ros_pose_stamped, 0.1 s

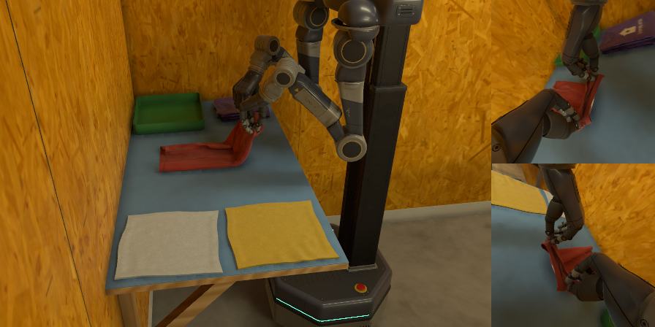R 330 -36 933, -1 0 -100, 77 64 -1, 0, tips 13 44 124, 23 54 126, 2 55 125, -12 47 121, -28 50 109. L 330 87 933, -2 0 -100, -76 65 1, 0, tips 15 -40 125, 20 -54 126, 5 -53 126, -13 -47 122, -28 -49 109. Base. Camera 552 1389 1564, -13 -86 -50, -99 15 -1
right_pose: {position: {x: 0.3303, y: -0.0363, z: 0.9334}, orientation: {x: -0.424, y: -0.906, z: 0.001, w: 0.005}}
right_gripper: {position: 0.0000}
right_thumb: {thumb_x: 0.0131, thumb_y: 0.0440, thumb_z: 0.1240}
right_index: {index_x: 0.0234, index_y: 0.0536, index_z: 0.1260}
right_middle: {middle_x: 0.0022, middle_y: 0.0553, middle_z: 0.1254}
right_ring: {ring_x: -0.0125, ring_y: 0.0472, ring_z: 0.1214}
right_little: {little_x: -0.0276, little_y: 0.0495, little_z: 0.1093}
left_pose: {position: {x: 0.3297, y: 0.0872, z: 0.9330}, orientation: {x: 0.420, y: -0.908, z: -0.004, w: 0.008}}
left_gripper: {position: 0.0000}
left_thumb: {thumb_x: 0.0150, thumb_y: -0.0404, thumb_z: 0.1249}
left_index: {index_x: 0.0203, index_y: -0.0544, index_z: 0.1263}
left_middle: {middle_x: 0.0051, middle_y: -0.0533, middle_z: 0.1263}
left_ring: {ring_x: -0.0129, ring_y: -0.0473, ring_z: 0.1218}
left_little: {little_x: -0.0275, little_y: -0.0490, little_z: 0.1091}
base: {forward: 0.0000, left: 0.0000, turn_left: 0.000}

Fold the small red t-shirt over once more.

right_pose: {position: {x: 0.3627, y: -0.0359, z: 0.9477}, orientation: {x: -0.424, y: -0.906, z: 0.011, w: 0.021}}
right_thumb: {thumb_x: 0.0191, thumb_y: 0.0757, thumb_z: 0.1067}
right_index: {index_x: 0.0191, index_y: 0.0341, index_z: 0.1171}
right_middle: {middle_x: 0.0042, middle_y: 0.0455, middle_z: 0.1207}
right_ring: {ring_x: -0.0121, ring_y: 0.0475, ring_z: 0.1220}
right_little: {little_x: -0.0276, little_y: 0.0494, little_z: 0.1092}
left_pose: {position: {x: 0.3629, y: 0.0864, z: 0.9474}, orientation: {x: 0.419, y: -0.907, z: -0.010, w: 0.025}}
left_thumb: {thumb_x: 0.0191, thumb_y: -0.0745, thumb_z: 0.1073}
left_index: {index_x: 0.0195, index_y: -0.0335, index_z: 0.1166}
left_middle: {middle_x: 0.0050, middle_y: -0.0428, middle_z: 0.1209}
left_ring: {ring_x: -0.0128, ring_y: -0.0480, ring_z: 0.1216}
left_little: {little_x: -0.0277, little_y: -0.0497, little_z: 0.1091}
